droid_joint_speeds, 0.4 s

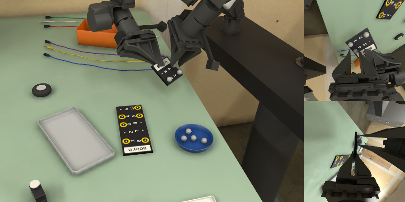R joints 12 47 68 62 31 -7, 446 -71 98, -15 84 -52, -27 47 84, 5. L joints 46 27 88 32 82 -40, 404 -54 103, 28 -48 -83, 96 10 26, 24. Camera 777 644 563, -32 -73 -60, -93 38 3

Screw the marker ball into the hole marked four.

[0.00, 0.00, 0.00, 0.00, 0.00, 0.00, 1.00, -0.20, 0.11, -0.18, 0.10, -0.10, 1.97, 0.72]
